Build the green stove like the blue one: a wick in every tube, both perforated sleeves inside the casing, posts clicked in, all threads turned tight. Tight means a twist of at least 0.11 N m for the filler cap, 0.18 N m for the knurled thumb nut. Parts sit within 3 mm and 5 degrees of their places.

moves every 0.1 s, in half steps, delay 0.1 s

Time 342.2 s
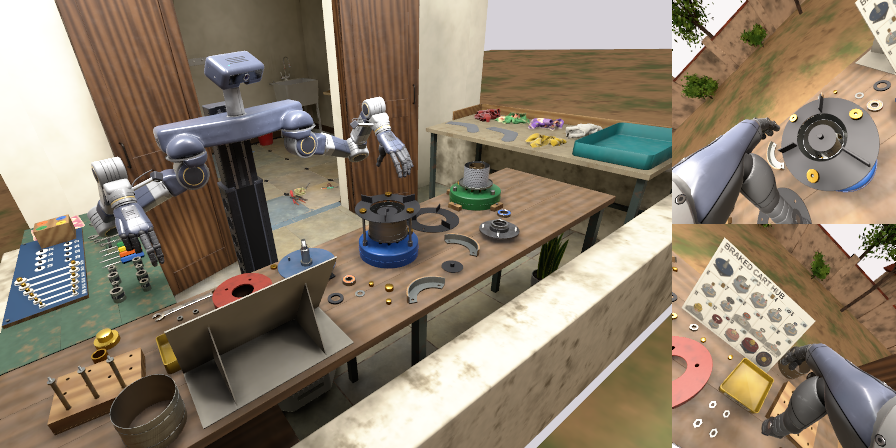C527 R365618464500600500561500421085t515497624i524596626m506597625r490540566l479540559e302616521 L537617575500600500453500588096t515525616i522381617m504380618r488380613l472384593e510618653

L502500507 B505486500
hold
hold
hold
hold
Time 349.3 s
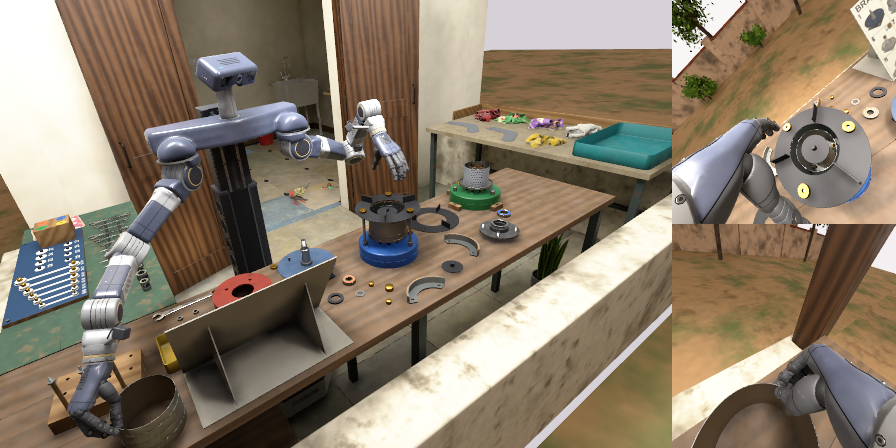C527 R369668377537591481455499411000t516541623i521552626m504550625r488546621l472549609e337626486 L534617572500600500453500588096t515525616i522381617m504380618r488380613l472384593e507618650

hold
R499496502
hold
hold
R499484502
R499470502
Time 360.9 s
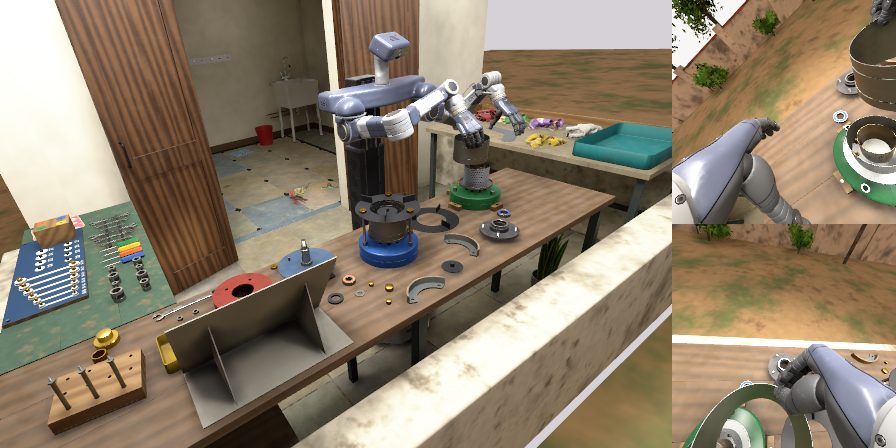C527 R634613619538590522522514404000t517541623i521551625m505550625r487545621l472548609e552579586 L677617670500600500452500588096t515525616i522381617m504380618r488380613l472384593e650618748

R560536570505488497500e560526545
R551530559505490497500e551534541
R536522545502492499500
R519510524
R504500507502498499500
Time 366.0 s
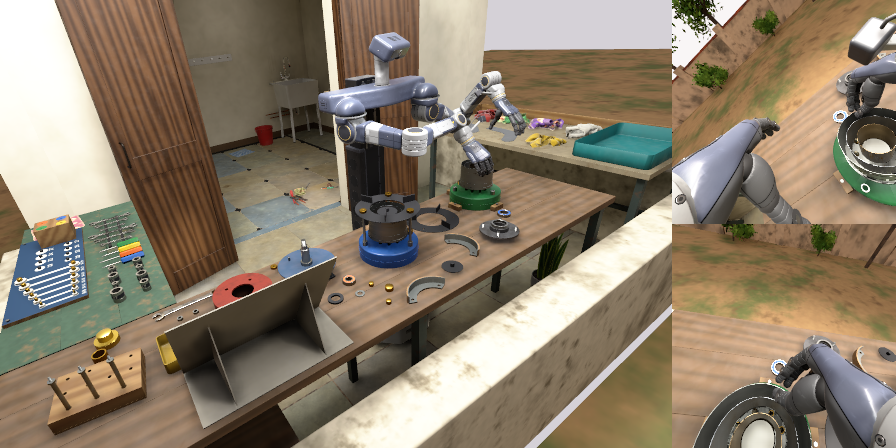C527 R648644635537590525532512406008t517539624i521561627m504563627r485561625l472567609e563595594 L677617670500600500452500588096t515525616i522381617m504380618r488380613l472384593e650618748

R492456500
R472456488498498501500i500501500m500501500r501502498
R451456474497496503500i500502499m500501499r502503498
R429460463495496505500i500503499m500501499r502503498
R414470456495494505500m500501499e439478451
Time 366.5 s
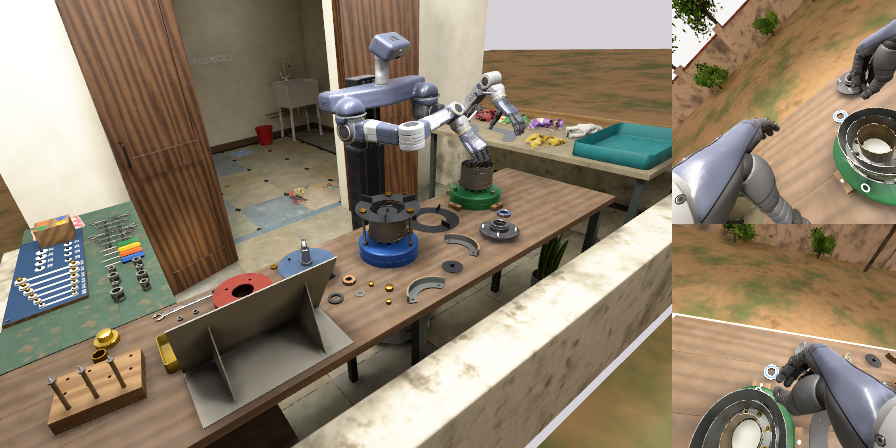C527 R639632630534591523534511406008t517541623i521563626m504564626r486564623l472567609e557590588 L677617670500600500452500588096t515525616i522381617m504380618r488380613l472384593e650618748

R409472453495492505500r501501499e427480447
R407474452494492507500e424484453
R407474452494494509500r500501499e420482458
R407476452494494507500e413484462
R408478451494492507500e405488467
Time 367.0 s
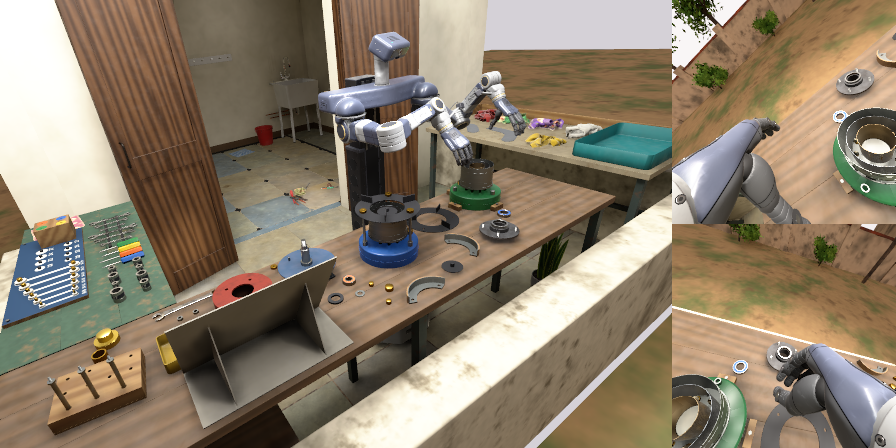C527 R614625617528594520539508408009t517541623i521564626m504564625r487565621l472567609e535585576 L677617670500600500452500588096t515525616i522381617m504380618r488380613l472384593e650618748

R408482451494492507500e400496471
R407488452496494507500e396500478
R405492452496494507500e390504487
R406496450494494507500e385510496
R408498451494494507500e379520503
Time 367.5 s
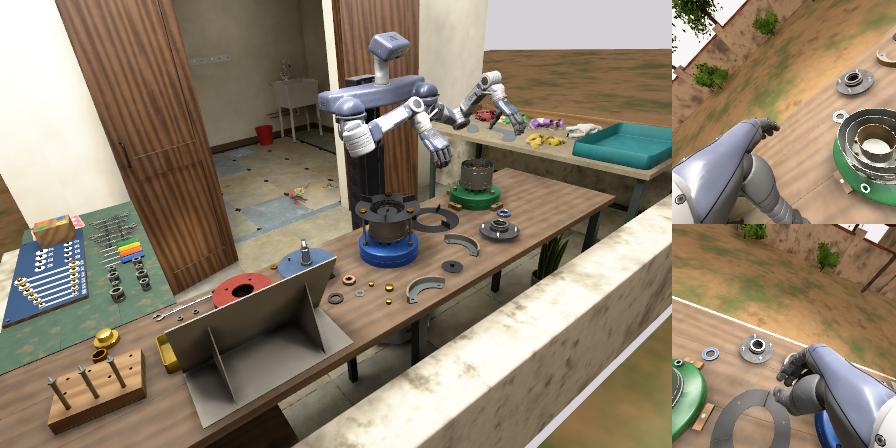C527 R589623603521596516544505411009t517541623i521564626m504564625r487565621l472567609e505585570 L677617670500600500452500588096t515525616i522381617m504380618r488380613l472384593e650618748

R408500451494492507500e376522516
R405500452494492507500
R405498452494494507500
R405498452494494507500
R408498451494494509500e390532562
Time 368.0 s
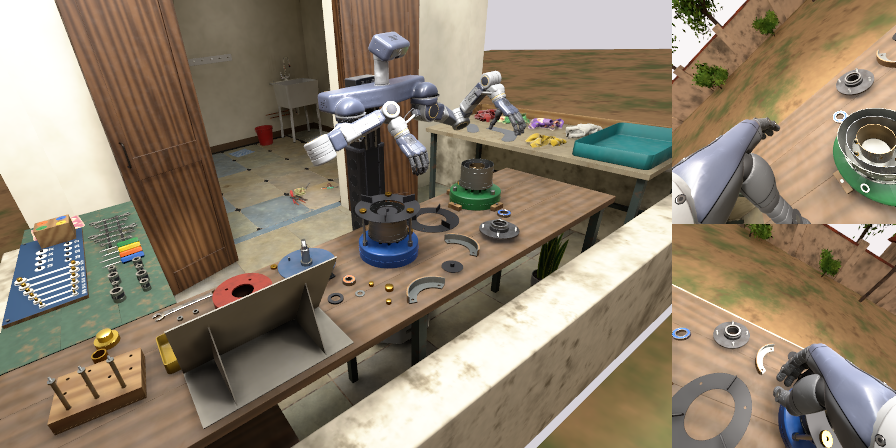C527 R564622589515598512550503413009t517541623i521564626m504564625r487565621l472567609e471594579 L677617670500600500452500588096t515525616i522381617m504380618r488380613l472384593e650618748

R408498451494492509500e398532572
R406496450494492507500e412538580
R406492450494494507500e425538579
R407490452492494506500e440534577
R407490452492494506500e454532573
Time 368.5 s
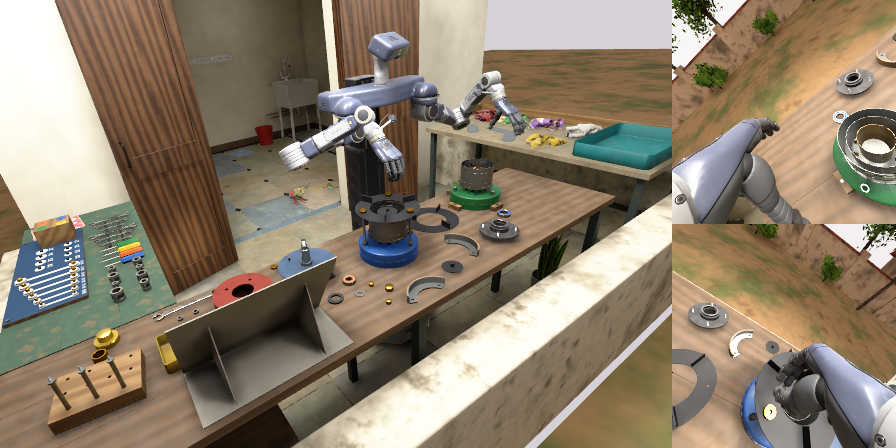C527 R538621575508599507555501416009t517541623i521564626m504564625r487565621l472567609e448604601 L677617670500600500452500588096t515525616i522381617m504380618r488380613l472384593e650618748

R407490452494492507500e461526568
R408488451494492507500
R409488453494494507500
R413488454494494507500
R427490462494494507500
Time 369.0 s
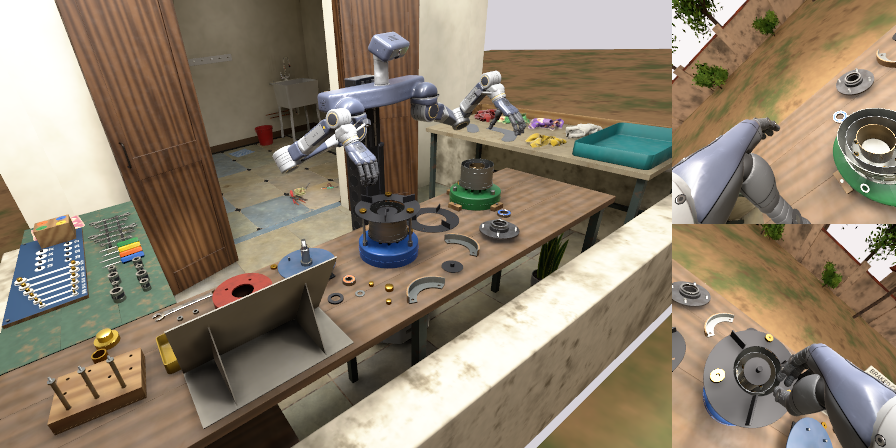C527 R514618562503600502560500420009t517541623i521564626m504564625r487565621l472567609e441610615 L677617670500600500452500588096t515525616i522381617m504380618r488380613l472384593e650618748

R445494473497496505500
R469496485497498503500e504514501
R488498497e508518494
Re506510493
R499498502
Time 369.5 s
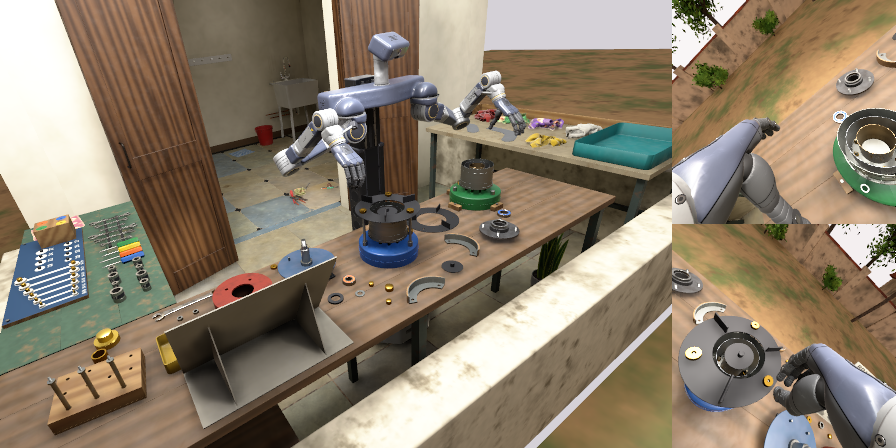C527 R506617557500600500562500421009t517541623i521564626m504564625r487565621l472567609e442613616 L677617670500600500452500588096t515525616i522381617m504380618r488380613l472384593e650618748

hold
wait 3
R501500502
hold
hold
hold
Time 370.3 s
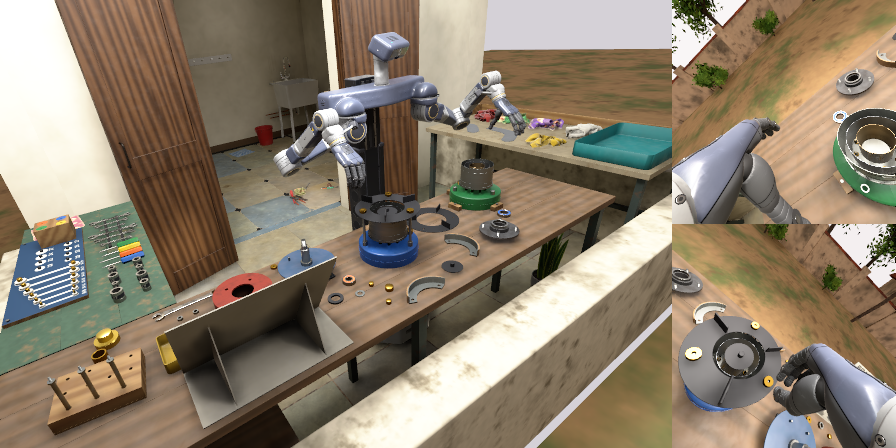C527 R506617557500600500562500421009t517541623i521564626m504564625r487565621l472567609e442613616 L677617670500600500452500588096t515525616i522381617m504380618r488380613l472384593e650618748

B502497500
R499500502 B509487500
B518474500
B525463500
B529457499
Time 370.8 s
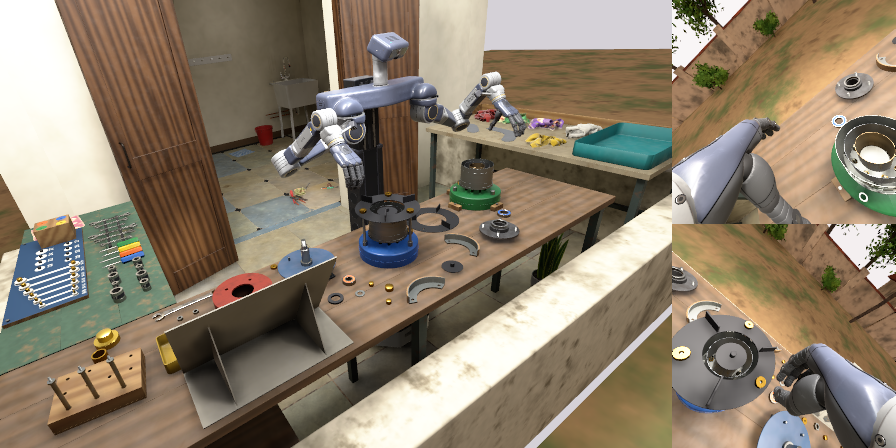C527 R502617548500600499562500421009t517541623i521564626m504564625r487565621l472567609e437614605 L673617661500600499452500588096t515525616i522381617m504380618r488380613l472384593e646618737

B530456499
B526461500
B519471500
B510484500
R504492516
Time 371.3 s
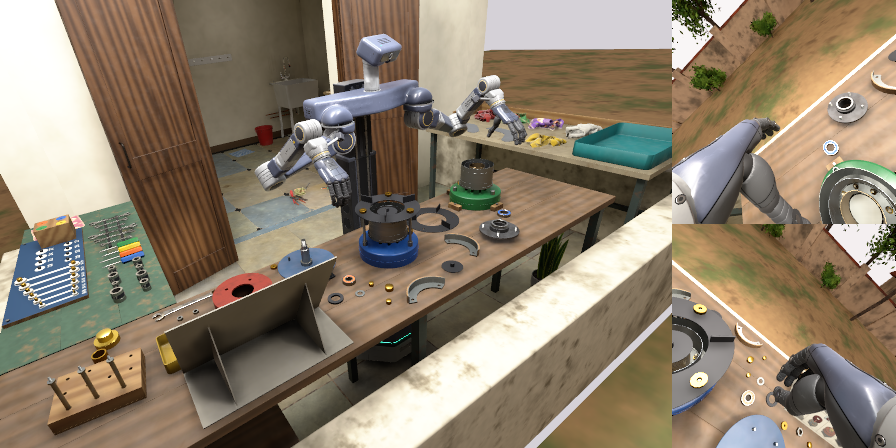C527 R492618525500600501561500421009t517541623i521564626m504564625r487565621l472567609e428613585 L663617638500600500452500588096t515525616i522381617m504380618r488380613l472384593e637618717

hold
hold
hold
hold
hold
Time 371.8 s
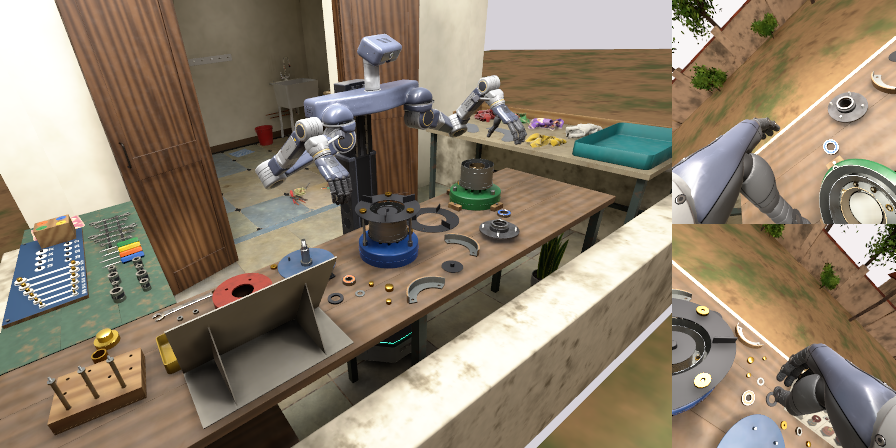C527 R493617527500600500561500421009t517541623i521564626m504564625r487565621l472567609e429613586 L664617639500600500452500588096t515525616i522381617m504380618r488380613l472384593e637618717

hold
hold
hold
hold
Li499500500m500501500
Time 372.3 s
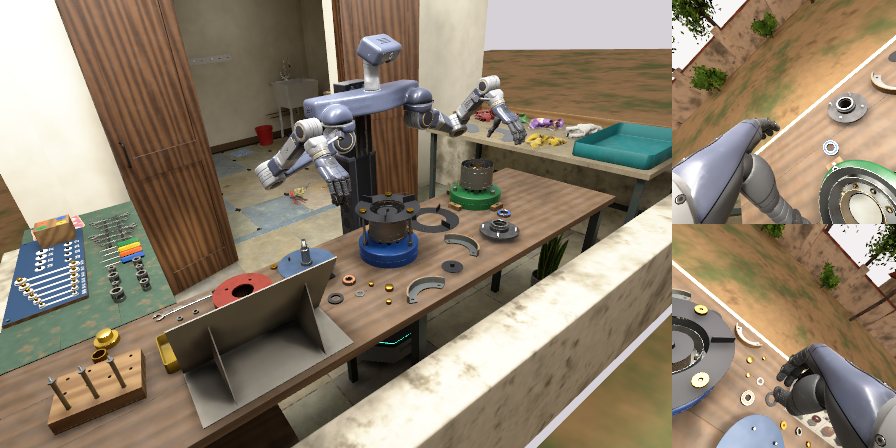C527 R493617527500600500561500421009t517541623i521564626m504564625r487565621l472567609e429613586 L664617639500600500452500588096t515525616i522381617m504380618r488380613l472384593e637618717

Lt500497502i497503502m500517503r500509503l500502501
Lt501493505i496508505m500554492r500543503l501518511
Lt503490506i496511506m501567470r501572478l505557508
Lt502490505i497510505m502550457r502563453l507572480
Lt499493503m502521472r502531457l505551456
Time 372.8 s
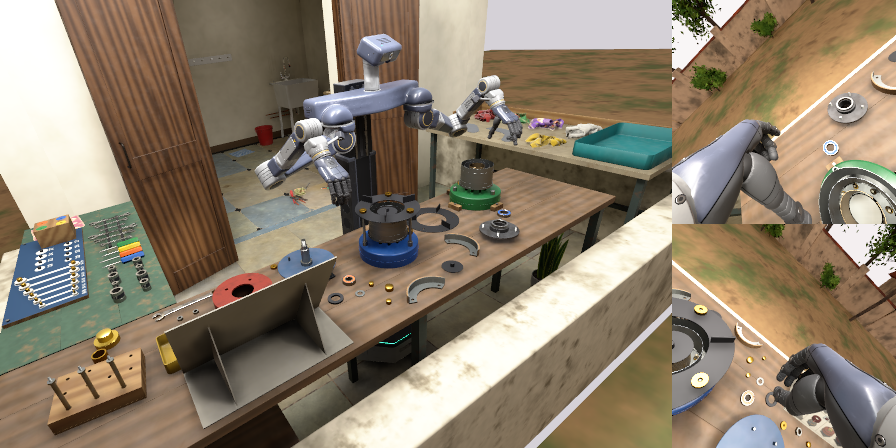C527 R493617527500600500561500421009t517541623i521564626m504564625r487565621l472567609e429613586 L664617639500600500452500588079t517516622i516392623m505451590r489454592l476444599e637618717

Lm501505489r501506476l502518462
Li499501500m501501494l500500484
Lm500500495r500500496l501500498
L490506489500504500500t500492502i500507502l501500498
L476516467500510500500t500488502i500516502
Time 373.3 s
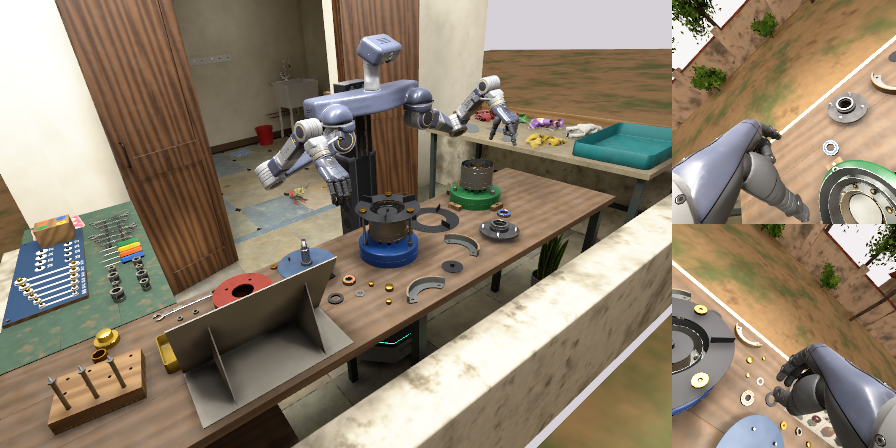C527 R493617527500600500561500421009t517541623i521564626m504564625r487565621l472567609e429613586 L663618638500600500453500588069t515510624i515396624m506456575r490460567l479461562e637618717

L463528445500516500500t500489501i500516501
L453536427500520500500t500490500i500511500l500500499
L447540420500522500500t500491499i500510499e523516454
L444540417498524499500t500490500i500511500e524510450
L444536417498524499500t500489500i500512500e525508445
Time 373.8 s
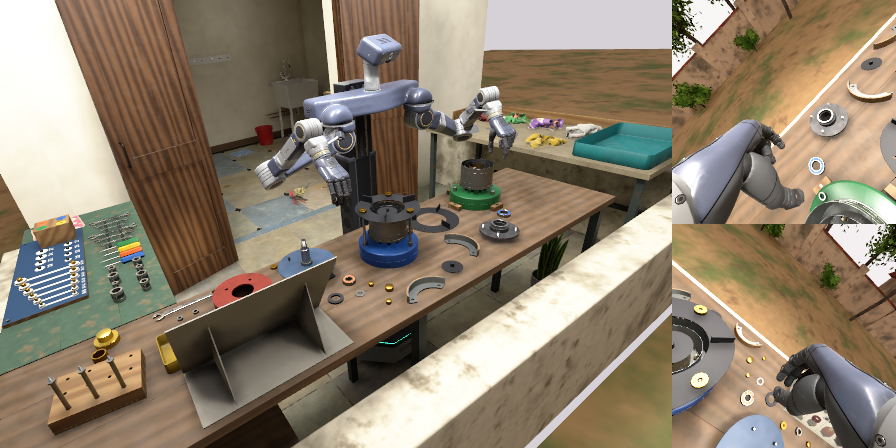C527 R493618527500600500561500421009t517541623i521564626m504564625r487565621l472567609e429613586 L651627619500600500471500596040t515492624i515420625m506456575r490460566l478461560e643622706

L444532415500524500500t500489500i500511500e528508433
L445526413500524500500t500490500i500505500e529502429
L443520412498524499500t500491500i500504500e526496424
L443514412498524499500t500500499i500504499m500500499r500500499e526490420
L443506412498524499500t500495498i500510498m500500497r500500498l501499498
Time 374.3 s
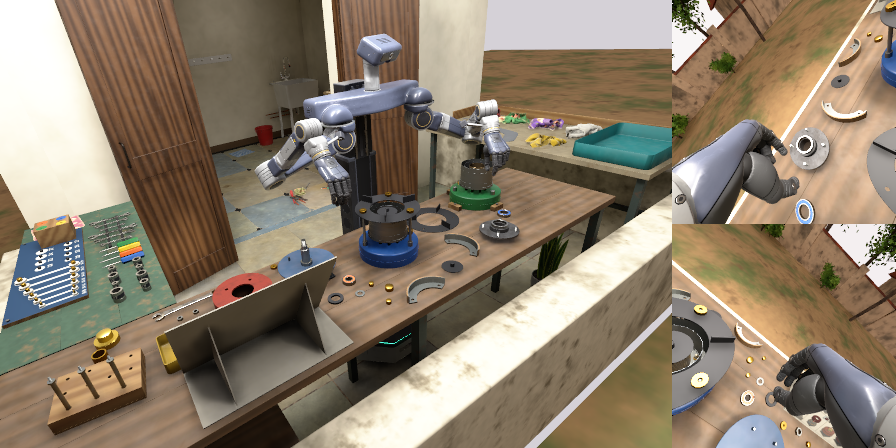C527 R493618527500600500561500421009t517541623i521564626m504564625r487565621l472567609e429613586 L636634594500600500493500600020t515479624i515430625m506456574r490460566l478461560e651621686

L441500412498524499500t500499500i500501500m500501500r501500500l501500500
L441500410500524500500t500494500i500503500m500501500r500500499l500500499
L441502410500524500500t500500501i500496501m500500502r500500501l500500501
L441502410498524501500t500498500i500501500m500499501e496480408
L443510412498524501500t500501500i500497500
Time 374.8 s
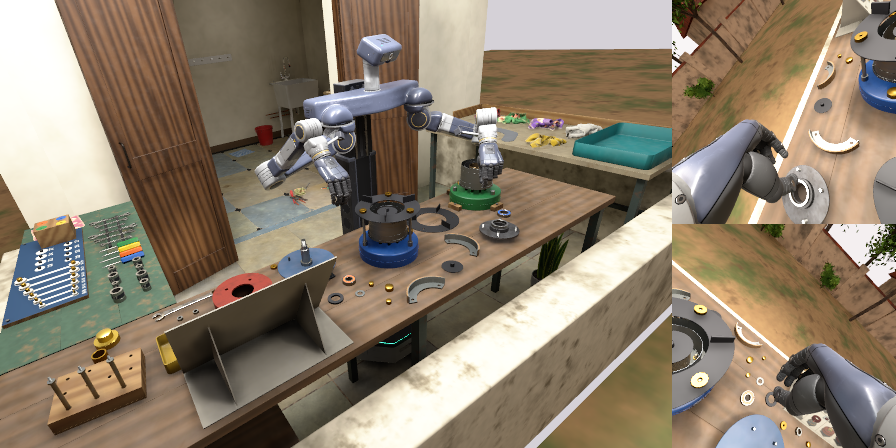C527 R493618527500600500561500421009t517541623i521564626m504564625r487565621l472567609e429613586 L620635569500600501516499599016t515476624i516433625m506457574r490460566l479461560e653616659

L444522415498524499500
L447536420498524499500
L452550425498526499500
L455562430498526499500e466516441
L457570435498524501500e463518447
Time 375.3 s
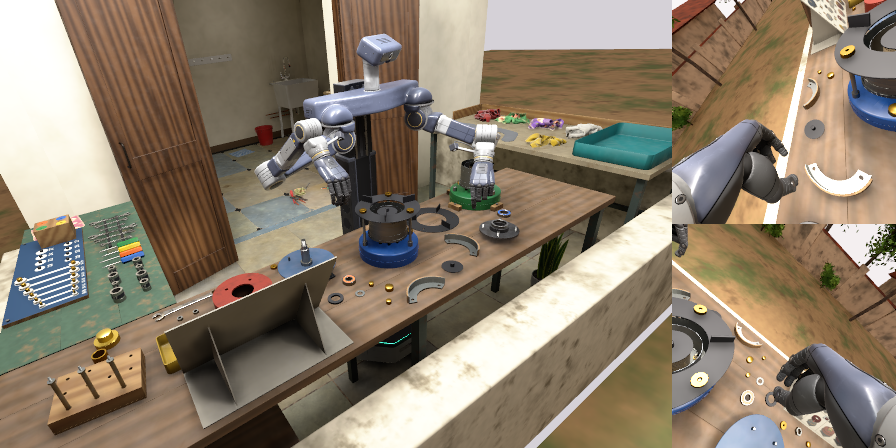C527 R493618527500600500561500421009t517541623i521564626m504564625r487565621l472567609e429613586 L605646547500600501539499592018t515476624i516431625m506456574r490460566l479461560e645618638

L459574437498524501500e458520447
L461576438498524501500
L461576438498522499500
L461574438498522499500
L465566445498520501500
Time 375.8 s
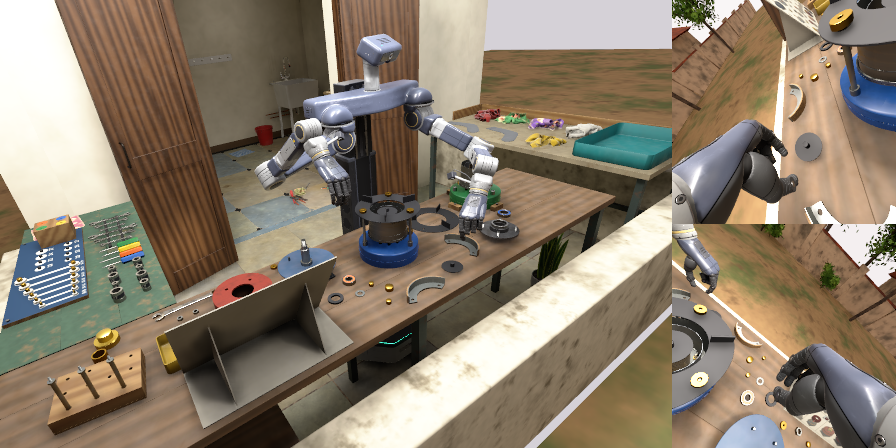C527 R493618527500600500561500421009t517541623i521564626m504564625r487565621l472567609e429613586 L594666528500600501559499581018t515476624i516431625m506456574r490460566l479461560e631622622

L474554458498516501500
L484534473498512501500
L494514490
L500502500
hold
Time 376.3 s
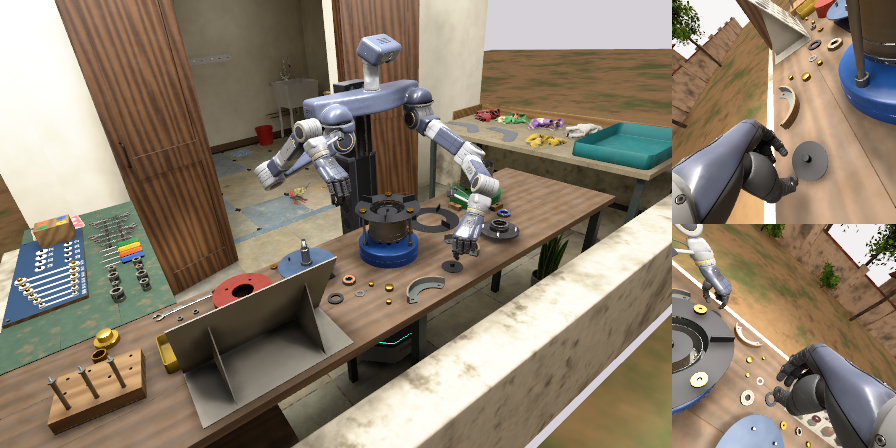C527 R493618527500600500561500421009t517541623i521564626m504564625r487565621l472567609e429613586 L590675521500600500566500575018t515476624i516431625m506456574r490460566l479461560e622623615

L501498502
hold
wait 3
L503498505
hold
hold
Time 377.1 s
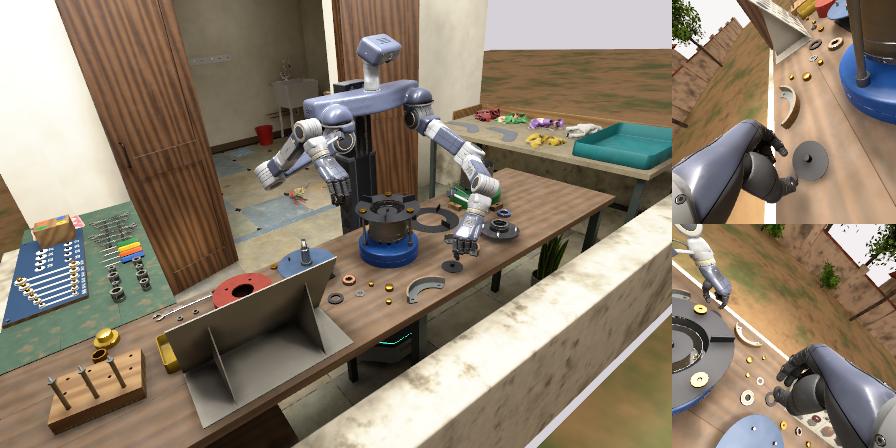C527 R493618527500600500561500421009t517541623i521564626m504564625r487565621l472567609e429613586 L590675521500600500566500575018t515476624i516431625m506456574r490460566l479461560e622623616

hold
L482506506
L466514510
L470524511
L483530508e494508500
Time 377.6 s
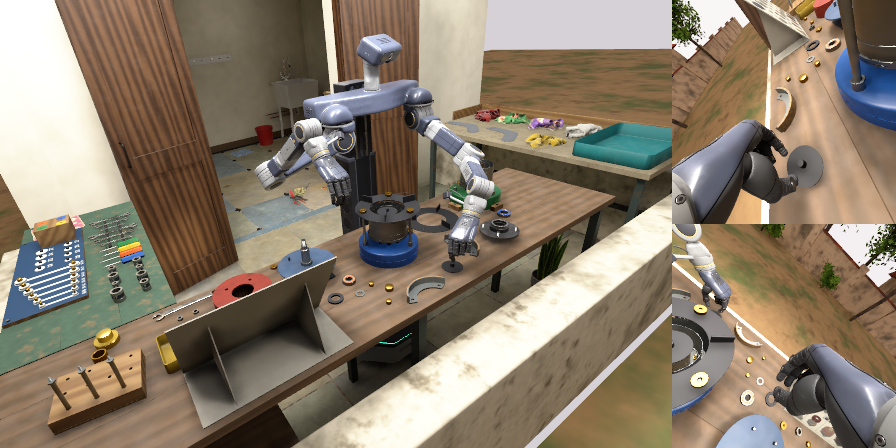C527 R493618527500600500561500421009t517541623i521564626m504564625r487565621l472567609e429613586 L585678523500600500566500575018t515476624i516431625m506456574r490460566l479461560e621625616

L493534504
L498532501
L499520502
hold
hold
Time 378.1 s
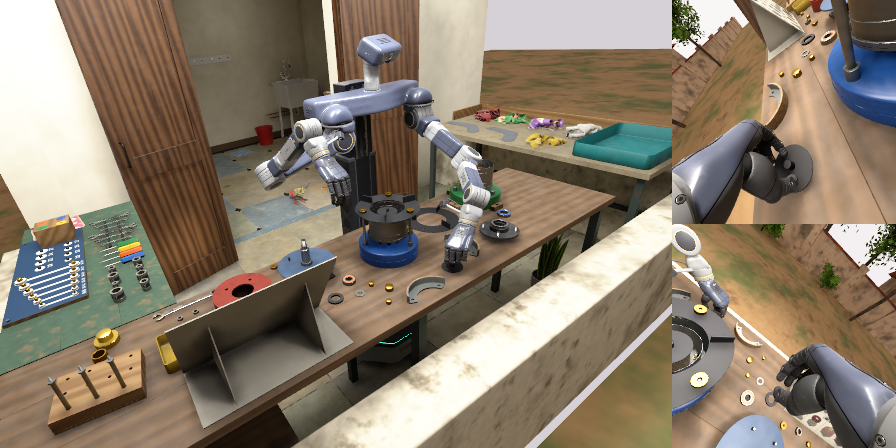C527 R493618527500600500561500421009t517541623i521564626m504564625r487565621l472567609e429613586 L584685523500600500566500575018t515476624i516431625m506456574r490460566l479461560e619627616

Lt500496500i500502500m500500499
Lt500491499i500507499m500500497r500500497l500500498
Lt500498500i500501500m500501500r499500500l501500500
Lt500497501i500502501m500500501r500500501l500500501
Lt500498501i500501501l500500501
L501500504t500497500i500503500
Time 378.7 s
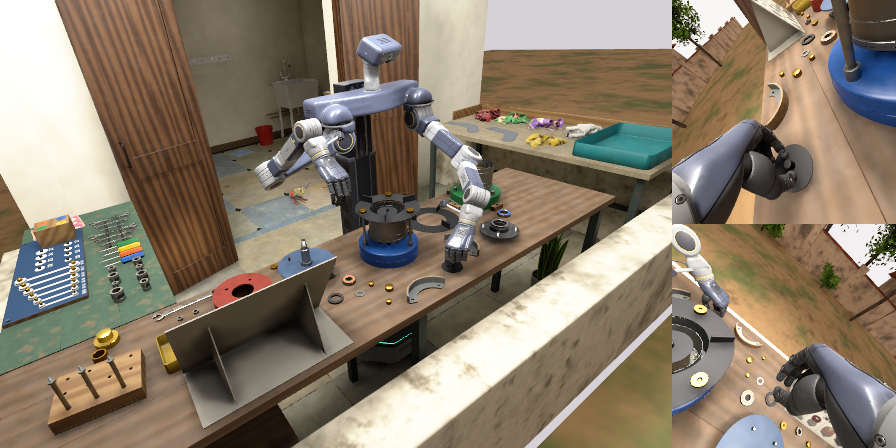C527 R493618527500600500561500421009t517541623i521564626m504564625r487565621l472567609e429613586 L584684523500600500566500575010t515470625i516435626m506457574r490460566l478461560e619627616

Lt500494500i500505500
Li500505500
Lt500495500i500505500
L499500502t500494500i501505500
Lt500496499i500503499
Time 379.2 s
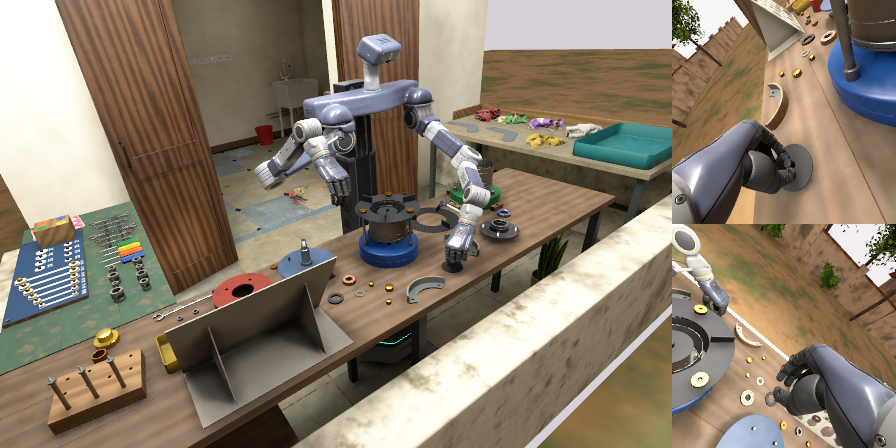C527 R493618527500600500561500421009t517541623i521564626m504564625r487565621l472567609e429613586 L584684523500600500566500575003t515466625i516440626m506456574r490460566l478461560e619627616

Lt500492497i501507497m500500498r500500498l500500498
Lt500489495i501510496m500500497r500500497l501500497
Lt501490496i502509497m500500497r500500497
Lt501490497m500500497r500500497l501499497
Lm500500497r500500497
Lm500500497r500500497l500500498
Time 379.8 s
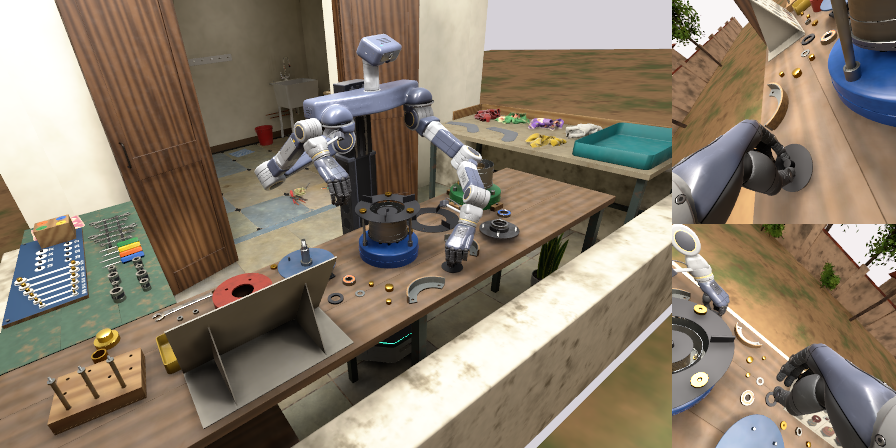C527 R493618527500600500561500421009t517541623i521564626m504564625r487565621l472567609e429613586 L584685523500600500566500575002t515465624i516441625m506456570r490460562l479460556e619627616

Lm500500497r500500497l500500498
L501486504m500500497l500500498
L501472502m500500497r500499497l500499498
L499462502
L499458504m500500497l500499498
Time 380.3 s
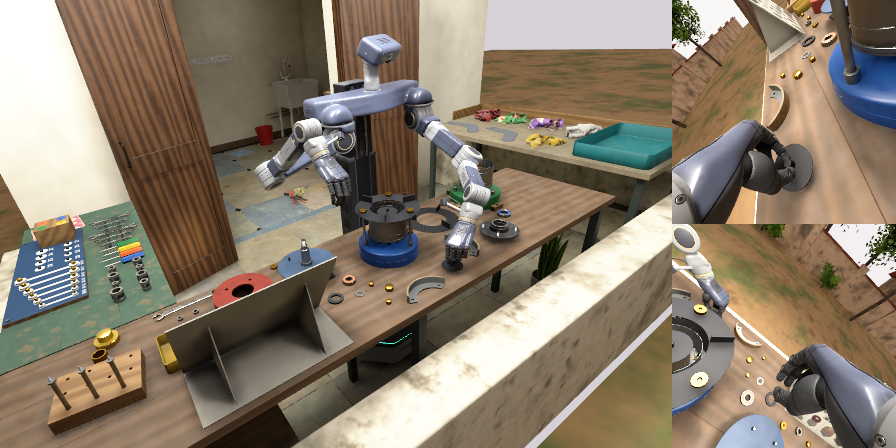C527 R493618527500600500561500421009t517541623i521564626m504564625r487565621l472567609e429613586 L584681523500600500566500575002t515465624i517441625m507456565r490459558l479459553e621625616

L502440507m500499498r500499499
L506424510
L509412515e527464501
L509404519i500508498r499499499l500499500e529456499
L509402519
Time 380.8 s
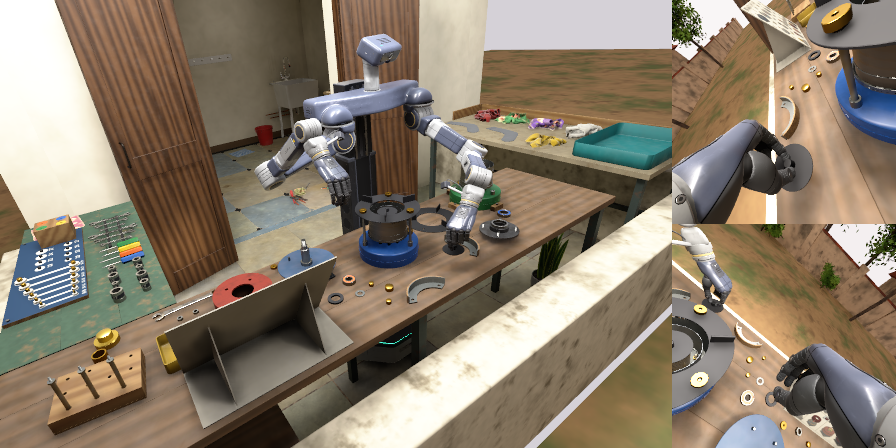C527 R493618527500600500561500421009t517541623i521564626m504564625r487565621l472567609e429613586 L585662525500600500565501576002t515465624i517441625m507455563r490458557l478459551e627618617

L509402519
L510404523
L516410531
L528432551e538472527
L538450566
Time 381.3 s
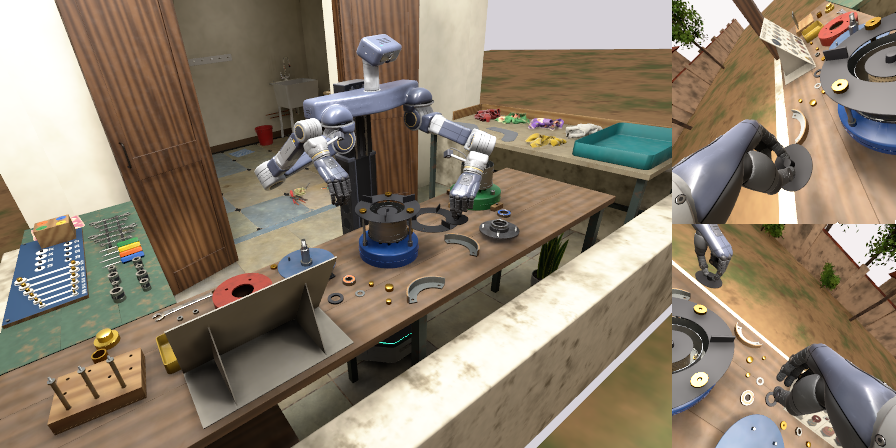C527 R493618527500600500561500421009t517541623i521564626m504564625r487565621l472567609e429613586 L589638531500600499565501576002t515464624i516440626m507455563r490458556l478458551e635608620

L537444564t501492498i501510497r500499500
L526428548
L516432533
L508448523
L505472514
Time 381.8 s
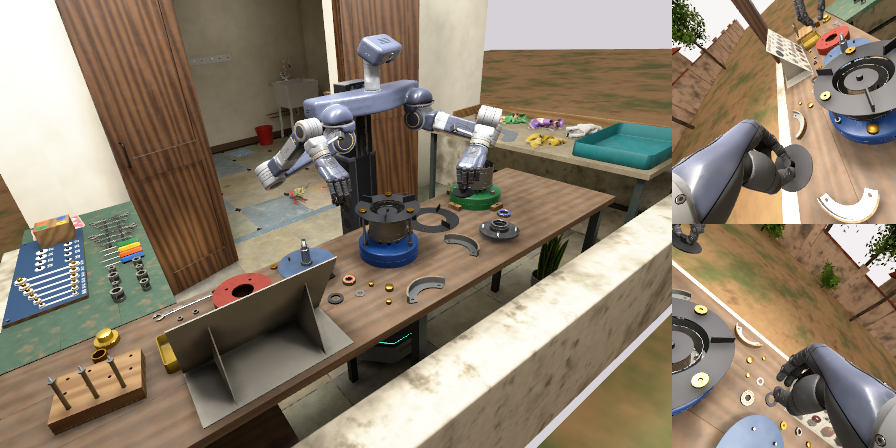C527 R493618527500600500561500421009t517541623i521564626m504564625r487565621l472567609e429613586 L596622544500600499565501576002t515465625i516441626m507455563r490457556l478458551e642603627

L505490505
L503498503
hold
L499498504
hold
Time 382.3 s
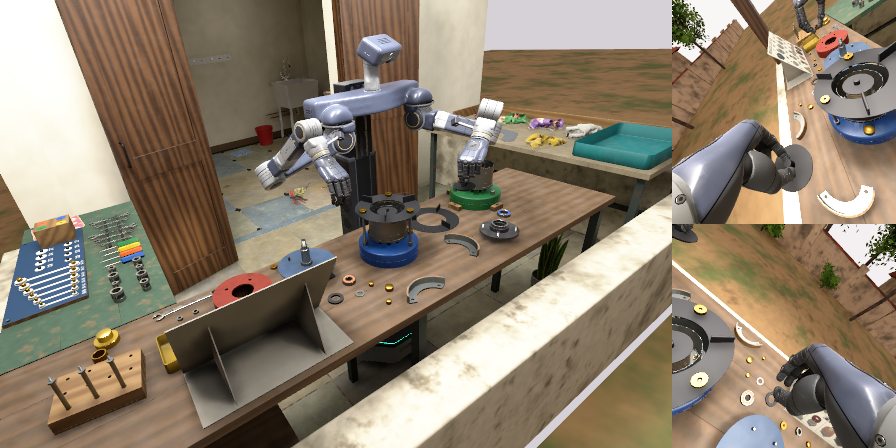C527 R493618527500600500561500421009t517541623i521564626m504564625r487565621l472567609e429613586 L597620545500600500565500576002t515465625i516441626m507455563r490457556l478458551e642603627

hold
hold
B497498500
B487494500
B473488500
B461482499
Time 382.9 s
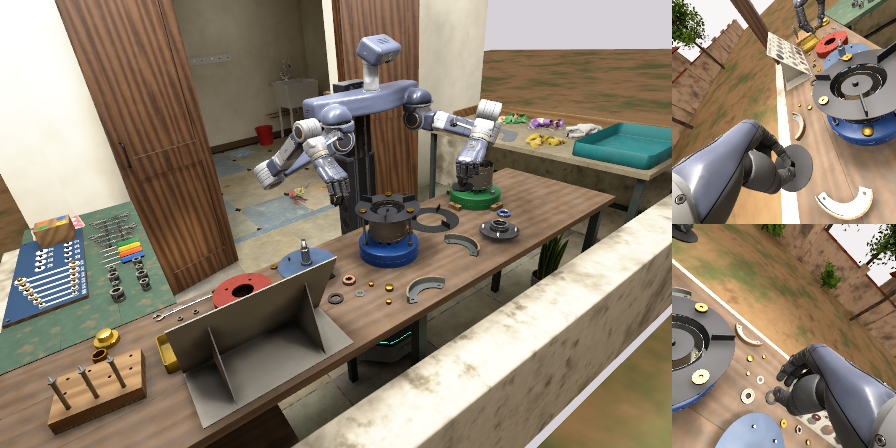C527 R489618529500600501562501421009t517541623i521564626m504564625r487565621l472567609e423613589 L593621547499600500565500576002t515465625i516441626m507455563r490457556l478458551e637603630

B452477499
B448475499
B448476500
B453478499
L509502498500500500500 B462482499
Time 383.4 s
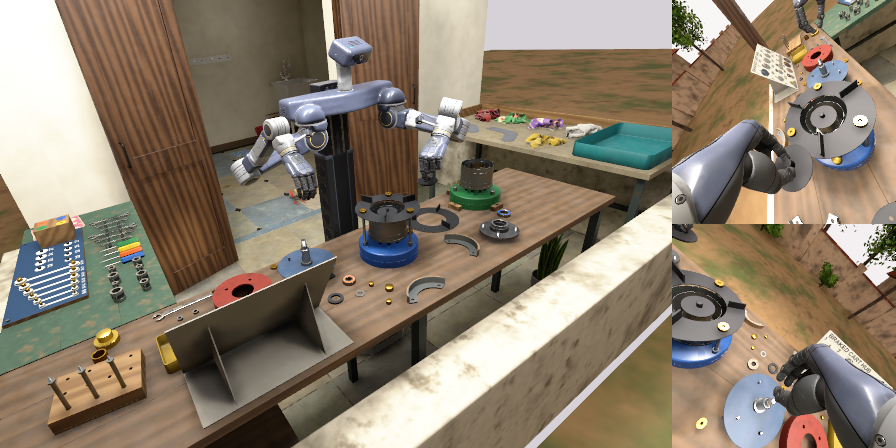C527 R461618546501600500561500421009t517541623i521564626m504564625r487565621l472567609e398613605 L565619564500600500566500575002t515465625i516441626m507455563r490457556l478458551e611603645

B473488500
B487494500
hold
hold
hold
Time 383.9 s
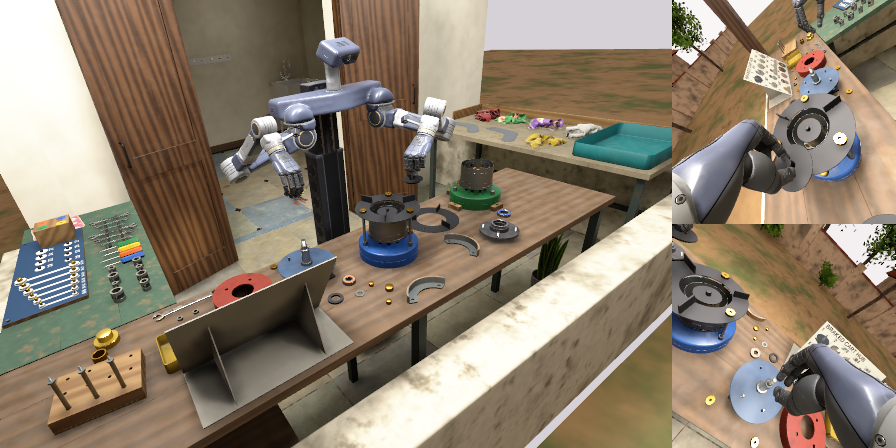C527 R456618550500600500561500421009t517541623i521564626m504564625r487565621l472567609e391613609 L559620568500600500566500575002t515465625i516441626m507455563r490457556l478458551e605603649

L497498503
hold
hold
hold
hold
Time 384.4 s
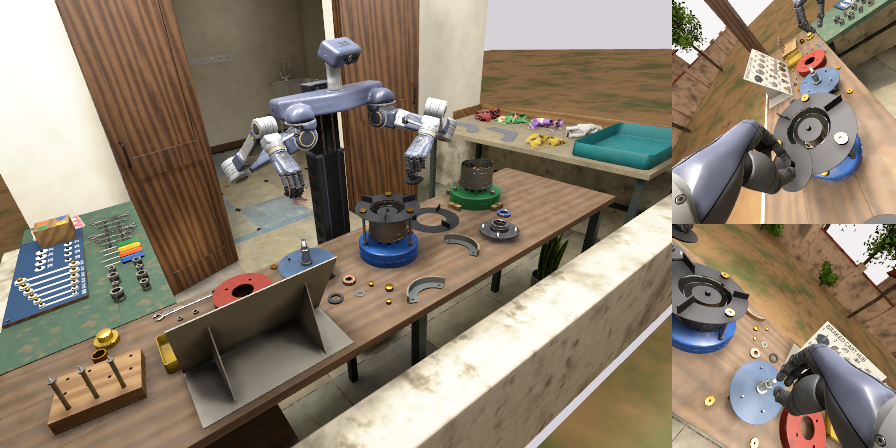C527 R455618550500600500561500421009t517541623i521564626m504564625r487565621l472567609e391613609 L559619568500600500566500575002t515465625i516441626m507455563r490457556l478458551e605603649

hold
L520494524500496500500
L540490550500492500500
L559488567500490500500
L569488576500488500500e539512572
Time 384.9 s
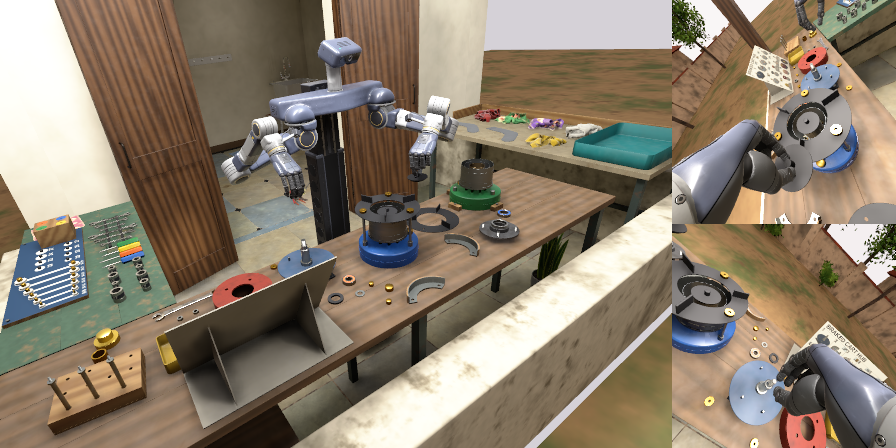C527 R455618550500600500561500421009t517541623i521564626m504564625r487565621l472567609e391613609 L567618576500600500562500578002t515465625i516441626m507455563r490457556l478458551e610605657

L572488579500486500500e537508578
L572490581500486500500e531510579
L572492581500488500500e523516577
L572492581502488501500e517516575
L572494579502486501500e513514576
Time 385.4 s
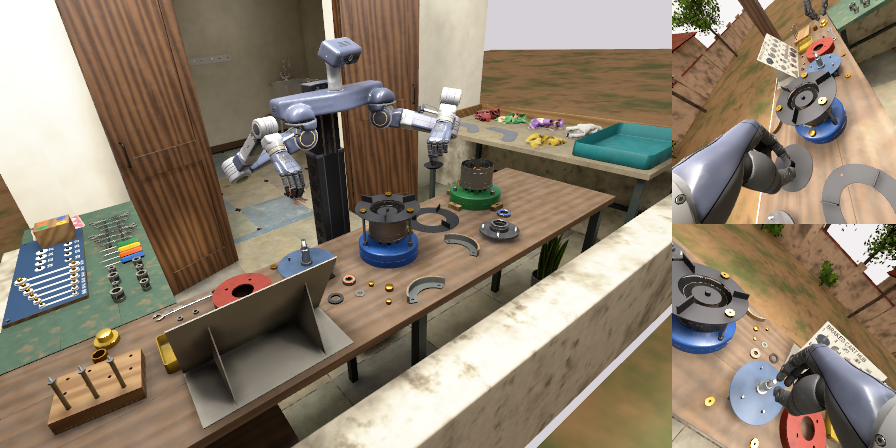C527 R455618550500600500561500421009t517541623i521564626m504564625r487565621l472567609e391613609 L586616597500600499552501586002t515465625i516441626m507455563r490457556l478458551e618609679

L572496579500486500500e508514579
L572498581500488500500e503514575
L572500581502488501500e499514574
L572504579502486501500e494516571
L572508579500486500500e488518567
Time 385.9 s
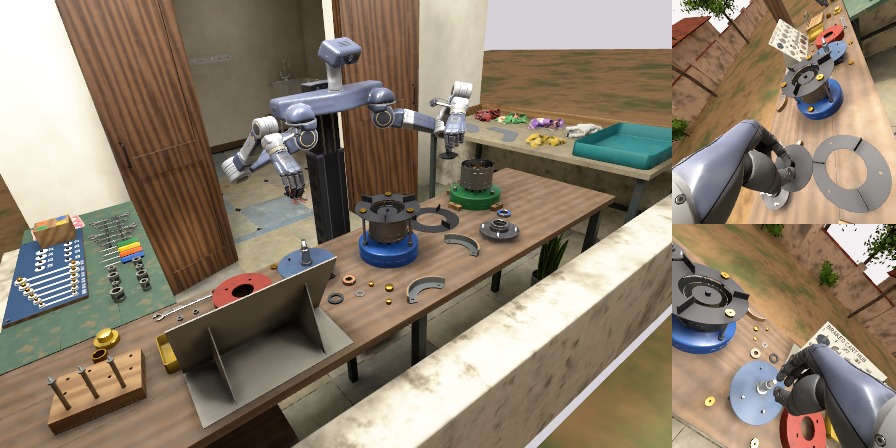C527 R455617550500600500561500421009t517541623i521564626m504564625r487565621l472567609e391613609 L606616619500600500540501592002t515465625i516441626m507455563r490457556l478458551e618613701

L570516579501486498500e484522566
L569524576500486500500e480526561
L567530574502486501500e477526556
L567536574502488501500e475522553
L563542573500488500500
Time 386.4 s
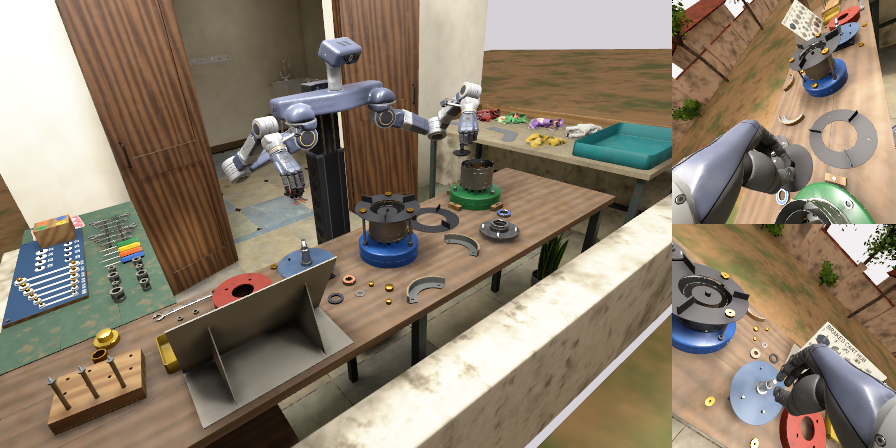C527 R455617550500600500561500421009t517541623i521564626m504564625r487565621l472567609e391613609 L625624639499600500528500596002t515465625i516441626m507455563r490457556l478458551e612620717

L561542568501488498500
L551534557501490498500
L536524543500492500500
L519512524500494500500
L506504510
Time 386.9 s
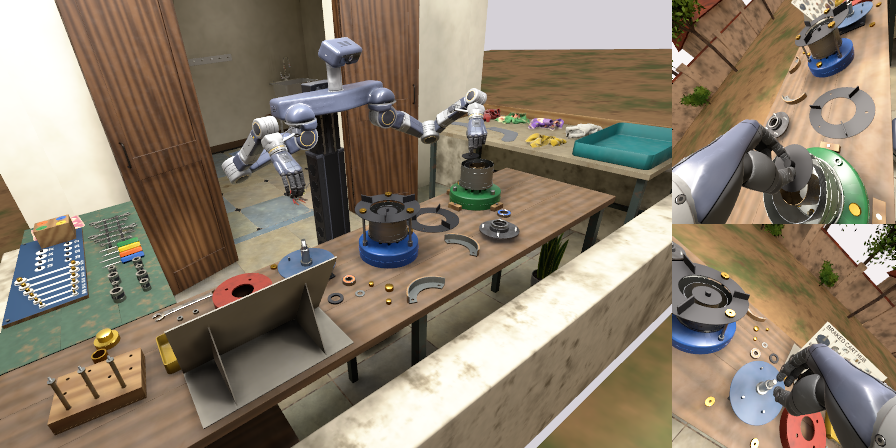C527 R456617550500600500561500421009t517541623i521564626m504564625r487565621l472567609e391613609 L637632652499600499519501598002t515465625i516441626m507455563r490457556l478458551e606626724

hold
hold
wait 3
L498498499
L496498499
Lt500491498i502510497
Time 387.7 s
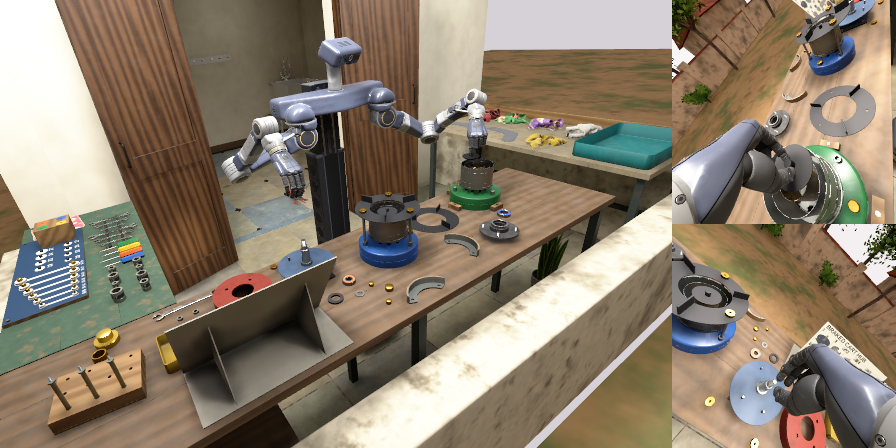C527 R456617550500600500561500421009t517541623i521564626m504564625r487565621l472567609e391613609 L637632652500600500519500598002t515465625i516441626m507455563r490457556l478458551e606626725

hold
hold
L518506503
L535512501498500501500
L537520500497500503500
